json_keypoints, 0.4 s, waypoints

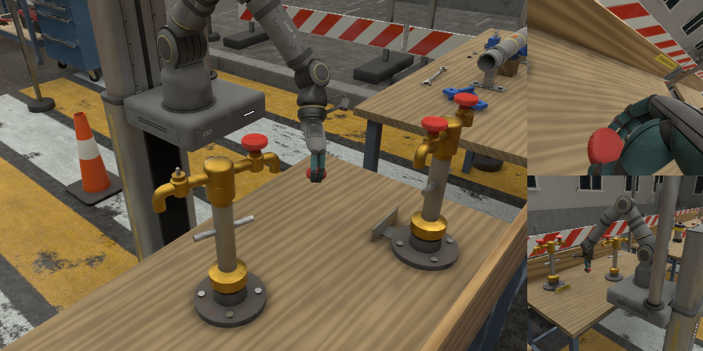R 491 3 169, 0 0 -100, 62 -78 0, 40, tips 13 11 105, 18 63 105, 3 64 105. Base. Camera 1018 -743 727, -58 62 -53, 74 67 -3
{"arm": {"points": [490.4, 3.4, 288.9, 472.2, 26.8, 168.8, 509.5, -20.3, 169.0], "thumb": [13.0, 10.8, 104.6], "index": [17.6, 63.4, 105.1], "middle": [3.0, 63.5, 104.9]}, "base": [0.0, 0.0, 0.000]}

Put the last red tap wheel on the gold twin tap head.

{"arm": {"points": [440.4, -95.1, 400.5, 425.3, -78.5, 280.5, 455.6, -112.0, 280.5], "thumb": [12.8, 20.2, 103.7], "index": [18.0, 57.4, 104.3], "middle": [3.4, 60.4, 104.1]}}
